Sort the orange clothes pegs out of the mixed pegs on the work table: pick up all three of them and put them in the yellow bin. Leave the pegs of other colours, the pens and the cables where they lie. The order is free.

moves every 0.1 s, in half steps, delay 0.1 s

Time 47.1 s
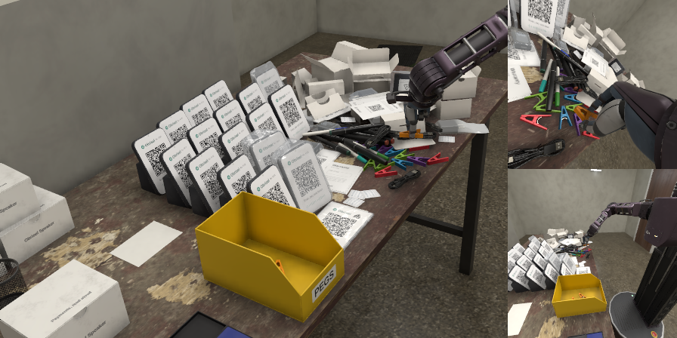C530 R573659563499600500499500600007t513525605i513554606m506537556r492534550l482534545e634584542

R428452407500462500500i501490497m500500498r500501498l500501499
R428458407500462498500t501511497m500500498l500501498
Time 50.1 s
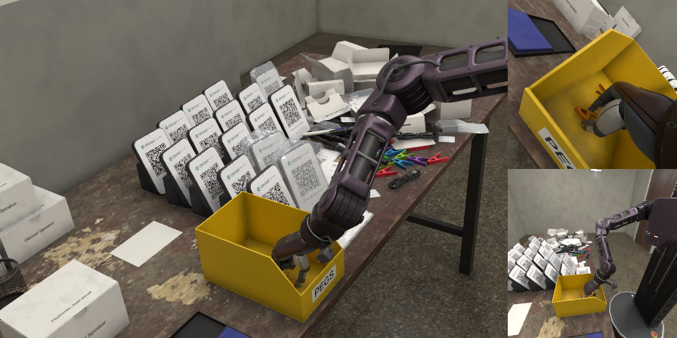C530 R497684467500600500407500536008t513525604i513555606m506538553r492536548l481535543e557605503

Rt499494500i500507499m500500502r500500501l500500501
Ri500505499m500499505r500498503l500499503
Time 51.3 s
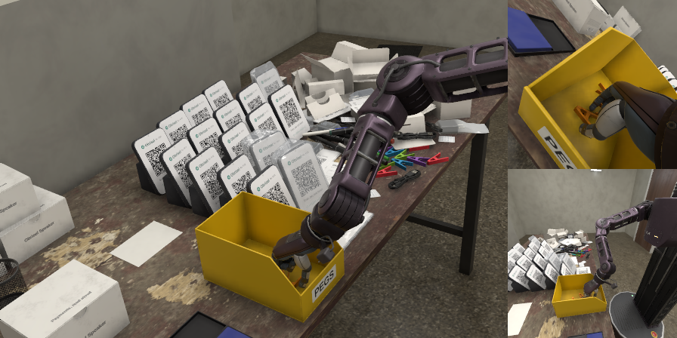C530 R498684467500600500407500536017t513519604i513560605m506537562r492534555l482533549e557605503

R500430498t500485500i500514500
R500412498
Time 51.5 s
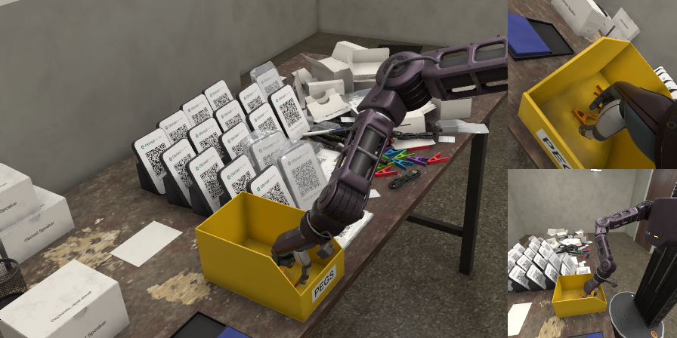C530 R498678467500600500407499536022t513515604i513564605m506537562r492534555l482533550e557600505

R500396498
R502390500
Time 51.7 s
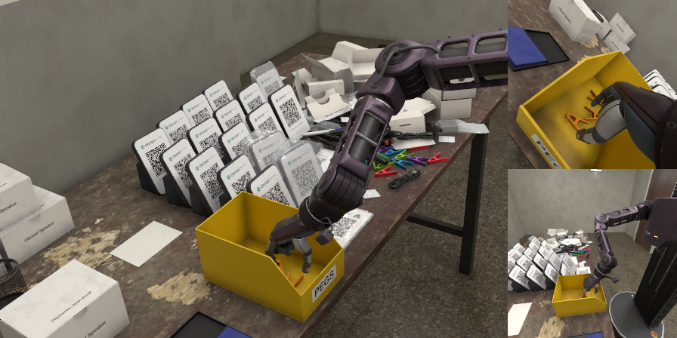C530 R497672467499600500407499536035t513507605i513572605m506537562r492534555l482533550e557596506

R504388500
R510390503
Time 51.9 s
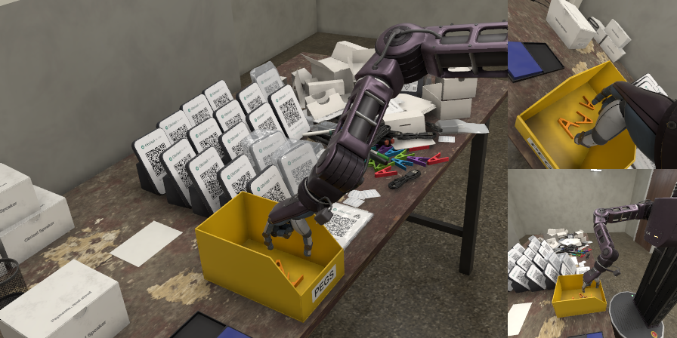C530 R498658467499600500407499536040t513503604i513575605m506537562r492534555l482533550e557585509

R523394510
R539404517
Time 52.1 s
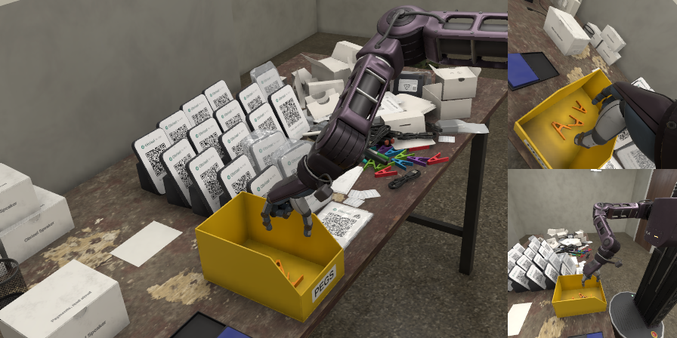C530 R499648468499600500407499536040t513503604i513575605m506537562r492534555l482533550e559578512

R551420523e540432537
R556436526e542424531
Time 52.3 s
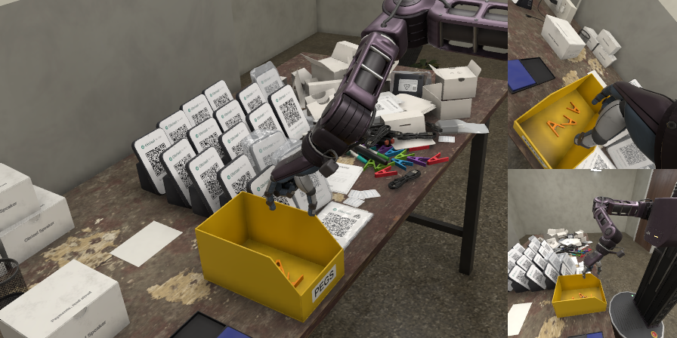C530 R502641469499600500407499536040t513503604i513575605m506537562r492534555l482533550e561575514

R551456523e537426519
R541470519e531440512
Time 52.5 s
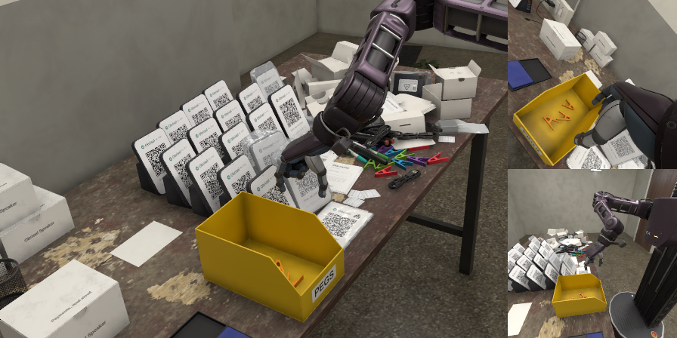C530 R508633472499600500407499536040t513503604i513575605m506537562r492534555l482533550e567564518

R523484510e520462505
R510494503
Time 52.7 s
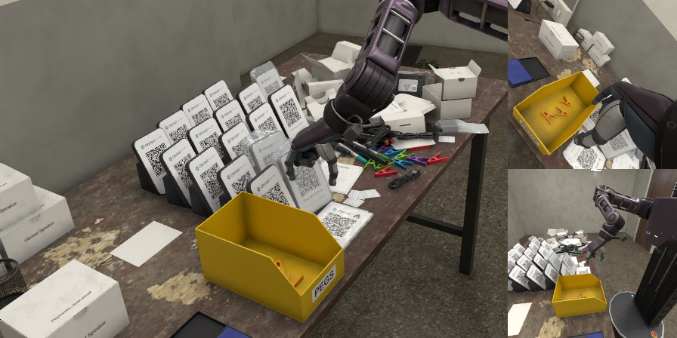C530 R512630474499600500407499536040t513503604i513575605m506537562r492534555l482533550e569560519

hold
hold
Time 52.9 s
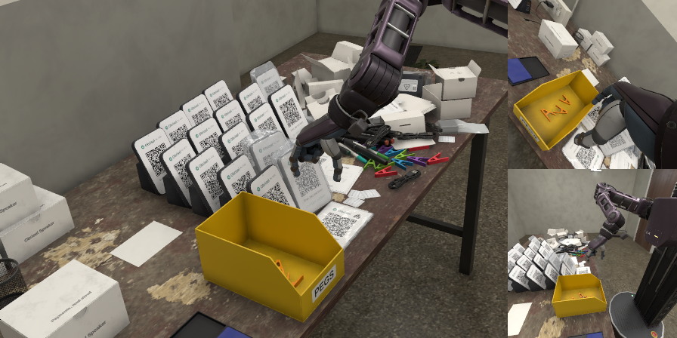C530 R513630475499600500407499536040t513503604i513575605m506537562r492534555l482533550e569559518

hold
hold
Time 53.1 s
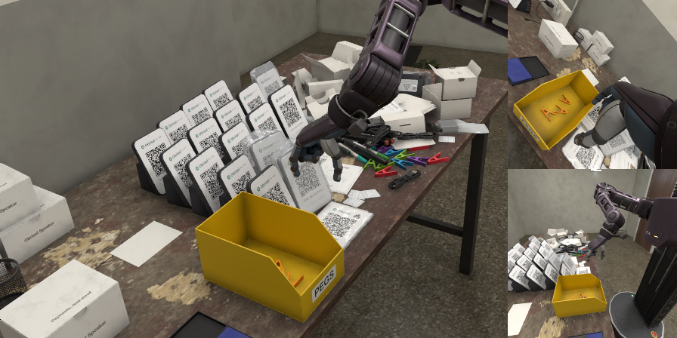C530 R513630475500600500407499536040t513503604i513575605m506537562r492534555l482533550e569559518

hold
hold
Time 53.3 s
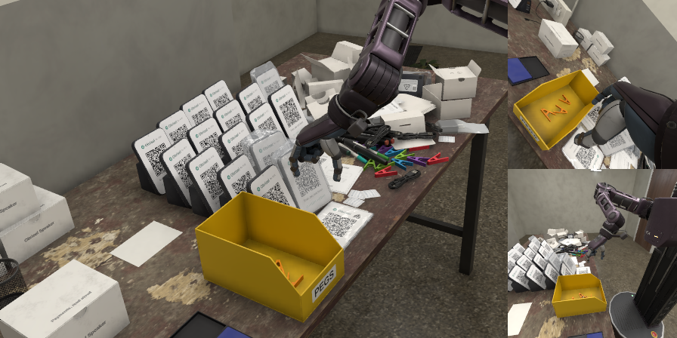C530 R513630475500600500407500536040t513503604i513575605m506537562r492534555l482533550e569559518

hold
hold
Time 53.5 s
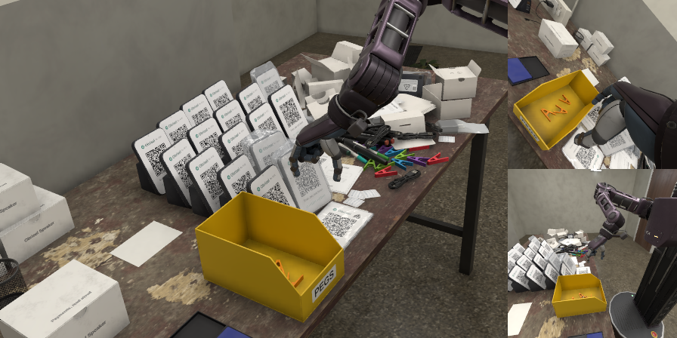C530 R512630475500600500407500536040t513503604i513575605m506537562r492534555l482533550e569559518

hold
hold
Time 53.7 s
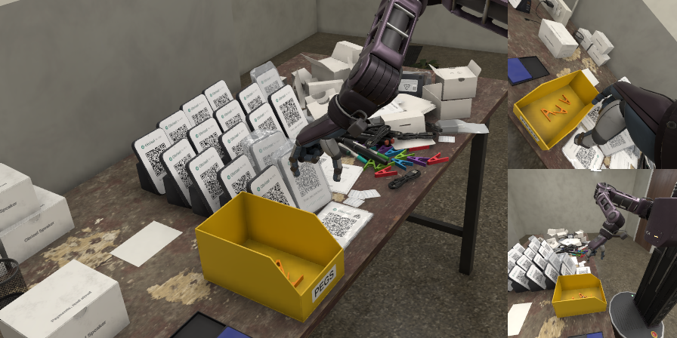C530 R512630475500600500407500536040t513503604i513575605m506537562r492534555l482533550e569559518

done
